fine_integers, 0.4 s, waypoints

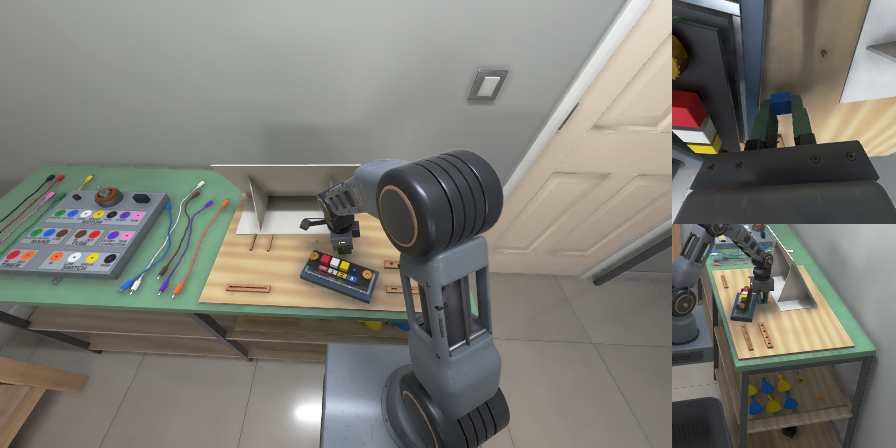R 436 160 57, 0 -13 -99, 100 6 0, 20. Base. Head 2 50. Camera 17 170 661, 64 2 -77, 4 -100 0
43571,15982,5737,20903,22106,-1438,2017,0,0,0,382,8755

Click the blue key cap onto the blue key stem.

37402,13765,11433,24243,18607,-1596,17,60,1,2,380,8751
